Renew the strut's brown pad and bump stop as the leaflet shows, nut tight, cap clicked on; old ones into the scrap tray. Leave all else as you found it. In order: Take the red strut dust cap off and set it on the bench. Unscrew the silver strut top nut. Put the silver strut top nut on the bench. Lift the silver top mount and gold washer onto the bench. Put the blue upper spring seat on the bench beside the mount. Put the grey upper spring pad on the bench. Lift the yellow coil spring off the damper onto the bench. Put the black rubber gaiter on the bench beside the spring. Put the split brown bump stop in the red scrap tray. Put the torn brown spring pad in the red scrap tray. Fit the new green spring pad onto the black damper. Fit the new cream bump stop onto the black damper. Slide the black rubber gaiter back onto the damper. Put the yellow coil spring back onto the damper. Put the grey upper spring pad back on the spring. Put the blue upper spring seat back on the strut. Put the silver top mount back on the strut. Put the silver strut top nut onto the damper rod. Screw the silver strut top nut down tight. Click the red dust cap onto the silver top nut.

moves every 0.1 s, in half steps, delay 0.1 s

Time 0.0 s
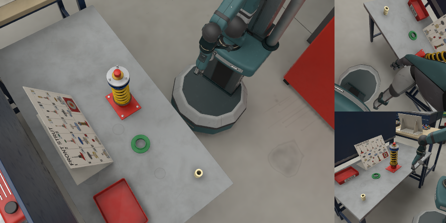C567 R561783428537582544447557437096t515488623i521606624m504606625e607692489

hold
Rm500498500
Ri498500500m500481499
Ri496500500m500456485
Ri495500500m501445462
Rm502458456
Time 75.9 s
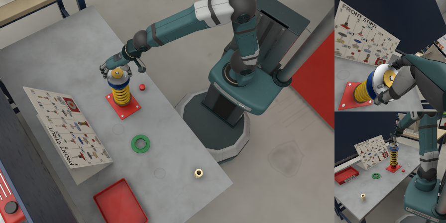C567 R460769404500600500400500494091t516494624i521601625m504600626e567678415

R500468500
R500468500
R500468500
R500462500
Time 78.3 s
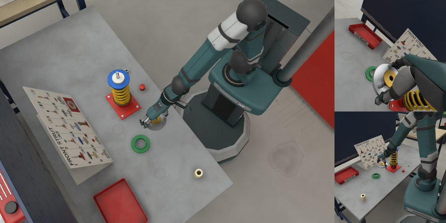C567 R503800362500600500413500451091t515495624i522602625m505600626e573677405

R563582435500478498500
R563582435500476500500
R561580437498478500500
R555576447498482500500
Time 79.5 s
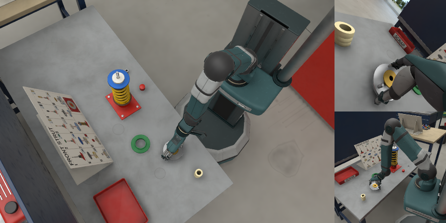C567 R524840340500600500430500429091t517494624i521602625m505600625e551700373

R500500500t500526502i499483503m501492500
Rt500509501i499494501m500497500
Rt500499500i500501500m500501500
R500500500t500497500i500503499m500503500
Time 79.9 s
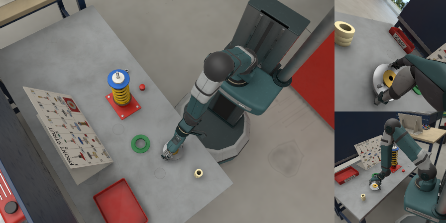C567 R524840340500600500430500429093t517493624i521602625m504600625e551700372

Rt500496499i500504499m500505500
Rt499495499m500506500
Rt499497499m500505500
Rm500502500
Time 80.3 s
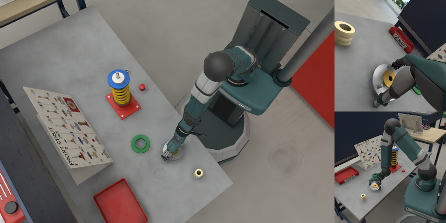C567 R524840340500600500430500429096t516488623i521607624m504606625e551700373

Ri500499500
Rt499500500m500499500
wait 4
R500498500
R500482500
R500462500
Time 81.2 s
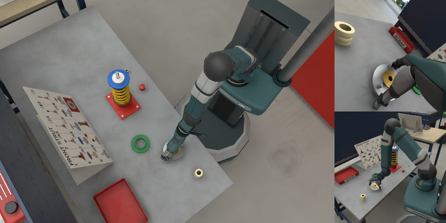C567 R524839340500600500430500429096t515487623i521606624m504607625e551700373

R496430503500502500500
R487406507500504500500
R467400519500510500500
R442410529500516500500
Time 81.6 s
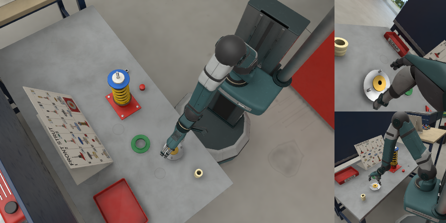C567 R522824341500600500428500430096t515487623i521606624m504607625e558689381

R424424539500520500500
R413434545502524500500
R410440552502524500500
R409440556500524500500
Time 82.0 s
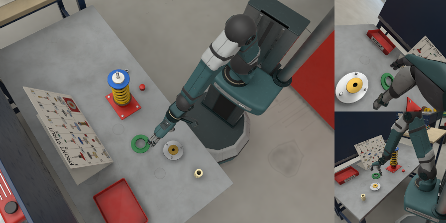C567 R507809349500600500418500442096t515487623i521606624m504607625e565681395

R414438559500524502500
R416436563500522500500
R419434568502522500500
R424434572502522500500
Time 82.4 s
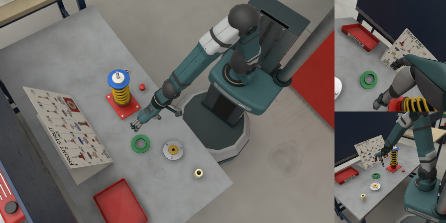C567 R490796360500600500410500456096t515487623i521606624m504607625e568679402

R429434575500520502500
R431432576500520502500
R436430579500520502500
R442432582500520500500
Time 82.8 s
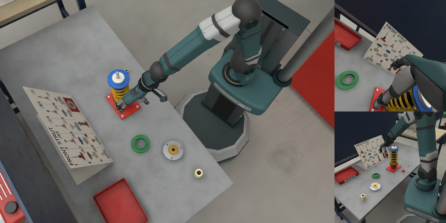C567 R476782375500600500405500470096t515487623i521606624m504607625e570677408

R447430585500520500500
R451432587500520500500
R455434586500518502500
R463440582502516500500
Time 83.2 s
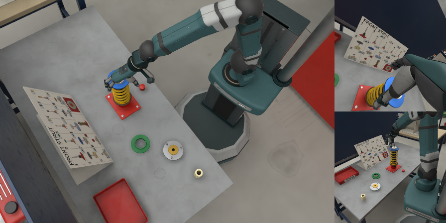C567 R465767391500600499401500484096t515487623i521606624m504607625e572676412

R472464566502514500500
R481496548500510500500
R489538529
R494568513
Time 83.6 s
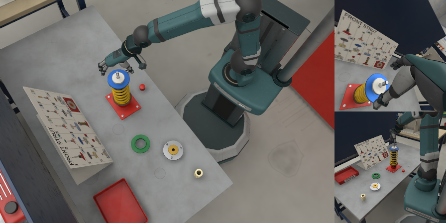C567 R460762403500600500400500493096t515487623i521606624m504607625e571677414

R499574504
R500562502
R500546502
R500538502
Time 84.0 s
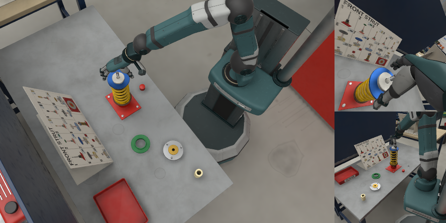C567 R460776404500600500400500493096t515487623i521606624m504607625e565678414

R500522500
hold
hold
R500498500500500500500
hold
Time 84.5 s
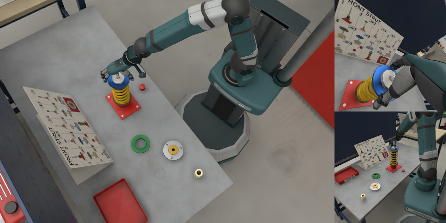C567 R460780404500600500400500493096t515487623i521606624m504607625e562679414

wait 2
Rt500507502i500496502m500496500
Rt500510502i500490502m500495500
Rm500495500
Rt500501500i500495500m500495500
Ri500501500m500495500
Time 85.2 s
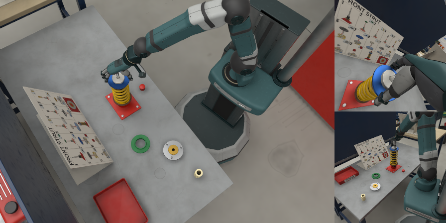C567 R460780404500600500400500493093t515493624i521600625m504602625e563679414

Rm500495500
Rt500507501i500496501m500499500
Rt500517503i500489502m500497501
Rt500526503i500483502m500494501
Rt500528502i499482501m500491500
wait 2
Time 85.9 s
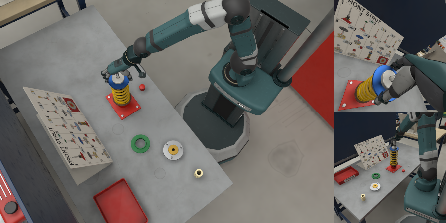C567 R460780404500600500400500493089t515495625i522598626m504599626e563679414

Ri499483502
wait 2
R500492500
R500480500
R500468500
R500460500
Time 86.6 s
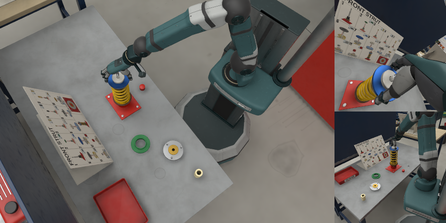C567 R460778404500600500400500493089t515495624i522598625m504599625e563679414

R500456500
R500454500
R500456500
R500456500
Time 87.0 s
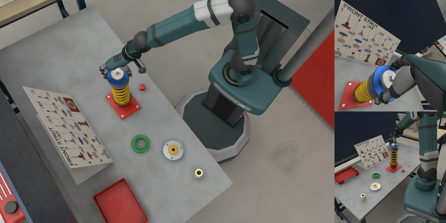C567 R460770404500600500400500493089t515495624i522598625m504599625e567678415

R500458500
R500454500
R504452497
R511454492500498500500
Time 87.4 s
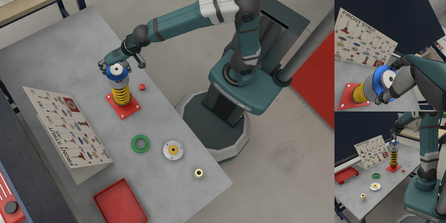C567 R460761404500600500400500493089t515495624i522598625m504599625e571677415

R517468482500496500500
R526490475500494500500
R536518465500492500500
R544540455500490500500
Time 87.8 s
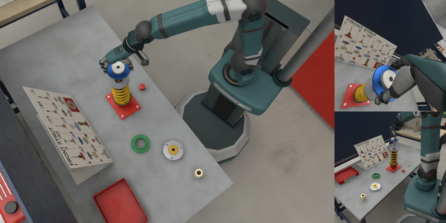C567 R463755401500600500400500491089t515495624i522598625m504599625e576675415

R555556445500486500500
R561566437500484500500
R565570435500482500500
R565570435500482498500
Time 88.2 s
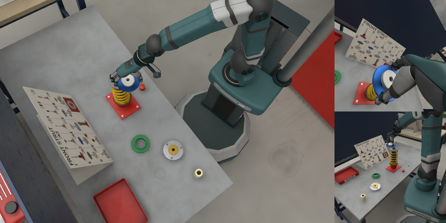C567 R474765390500600500402500482089t515495624i522598625m504599625e580675414

R565572435500482498500t501526502i498482502m501491501
R565572433500482500500
R565570433498480500500
R565570433500480500500
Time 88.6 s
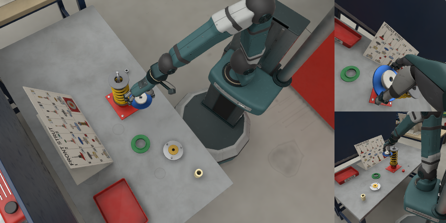C567 R487780378500600500405500469089t515495624i521598625m504599626e580675412

R565570433500478498500
R565570433500478498500
R566570430498478498500
R566570430498476500500
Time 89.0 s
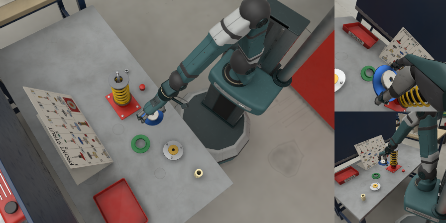C567 R499795365500600501411500455089t515494624i521598625m504599626e576676407

R566572432498476500500
R566572432500476498500
R566570432500476498500
R563566437498476500500
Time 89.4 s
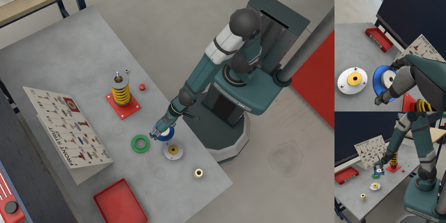C567 R512810352500600501420500440089t515494624i521598625m504599626e568680397

R551564447498482500500
R537564460498486498500
R522562475500492498500
R512556488
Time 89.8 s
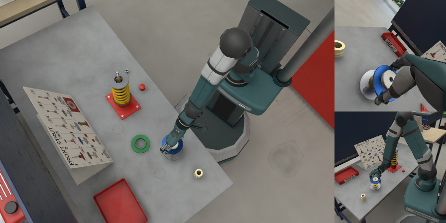C567 R522823342500600500428500430089t515494624i521598625m504599626e561687384

R505542495
R502530498
R502514500
hold
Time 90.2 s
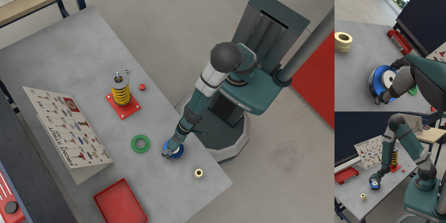C567 R524833340500600500430501429089t515494624i521598625m504599626e555694377

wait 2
R500502500t501513502i499491501m501496500
Rt501500500i500500501m500499500
Rt500498500i500502500m500502500
Rt500497499i500504499m500504500
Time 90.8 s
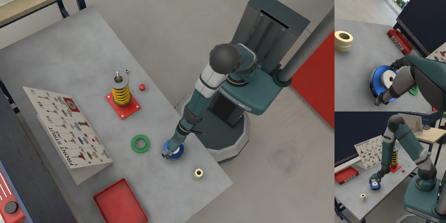C567 R524833340500600500430500429092t515493624i521600626m504600626e555694376

Rt500496499i500506498m500506500
Rt500496499i500506499
hold
hold
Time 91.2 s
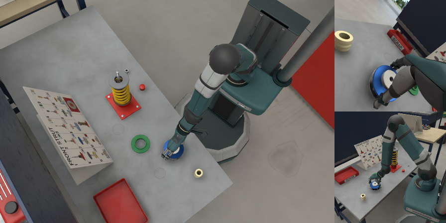C567 R524834340500600500430500429096t515488623i521607624m504605626e555695376

Ri500499500
hold
R500490500
R500476500
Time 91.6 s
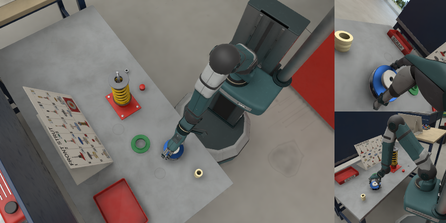C567 R524833340500600500430500429096t515487623i521602625m504606626e555695376

R496450503
R493420507500502500500
R479404520500508500500
R462406538500514500500
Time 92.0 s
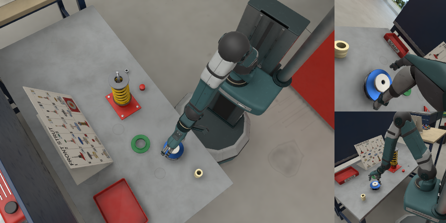C567 R523821341500600500429500430096t515487623i521601626m504606626e561687383

R447418553500520500500
R435430563500524500500
R430436568500526500500
R428438571500526500500
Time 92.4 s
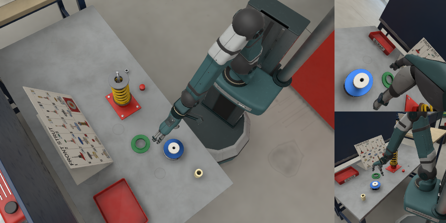C567 R512805352500600500419500441096t515487623i521601626m504606626e571678398

R426438573502526500500
R426438573502524500500
R425438575502524502500
R427438575500524502500
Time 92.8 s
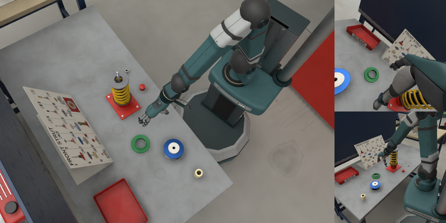C567 R498792365501600500410500457096t515487623i521601626m504606626e577676407

R427438575500524500500
R427438575500522500500
R427438575502520502500
R427438575502520502500
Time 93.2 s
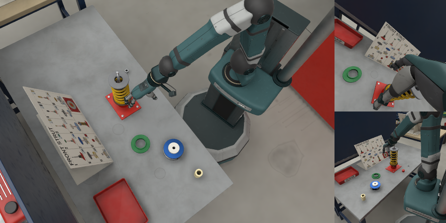C567 R484779379500600500404500472096t515487623i521601626m504606626e579675412

R427438575500520500500
R427440575500520500500
R430442572500518502500
R437448567500514502500
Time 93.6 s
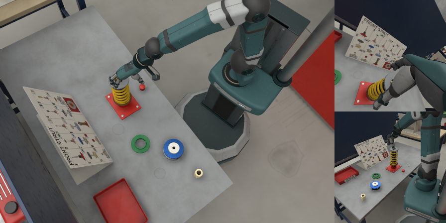C567 R470766394500600500401500486096t515487623i521601626m504606626e577675413

R449468554502512500500
R463498540500508500500
R478536525
R492568512500502502500
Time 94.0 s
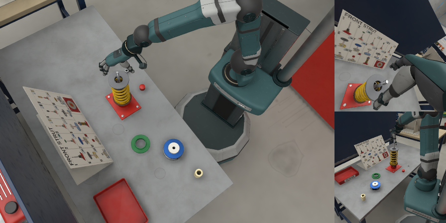C567 R460762403500600500400500493096t515487623i521601626m504606626e571676415

R499580504
R500568502
R500550502
R500540500
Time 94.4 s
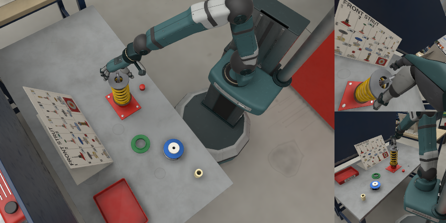C567 R460777404500600500400500494096t515487623i521601626m504606626e565679414

R500528500
hold
hold
hold
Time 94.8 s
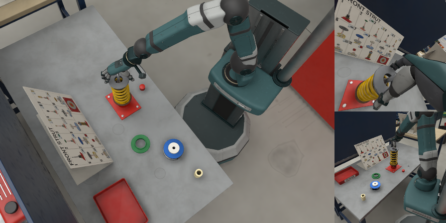C567 R460781404500600500400500494096t515487623i521601626m504606626e562680414

hold
Rt500505502i500498500m500496500
R500500500i500498500
Rt500505501
Rt500505500i500506498m500496499
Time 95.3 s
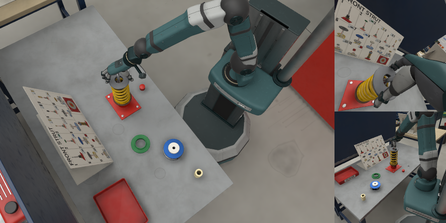C567 R460781404500600500400500494093t515491624i521597627m504602626e562680414

Rt500505500
Rt500499500m500496500
Rt500498500m500494500
hold
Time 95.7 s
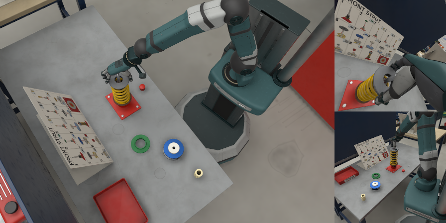C567 R460781404500600500400500494090t515493624i521600626m504598625e562680414

Rm500495500
Rt500507501i500501500m500499500
Rt500516502i500495501m500496500
Rt501525502i500489502m500493500
Rt500524502i500488502m500490500
Rt500524501i500488502m501487500
Ri499488502
